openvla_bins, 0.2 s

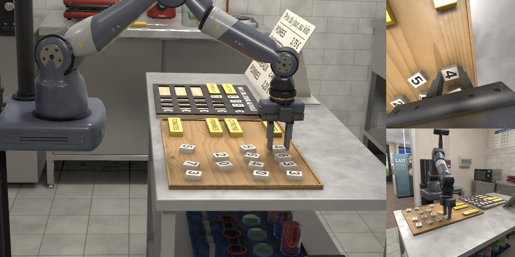R 224 43 1696, -4 95 31, 99 -2 16, 35. Base. Camera 594, 4 -95 -31

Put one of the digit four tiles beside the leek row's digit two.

127 117 126 128 128 128 60 128 128 128
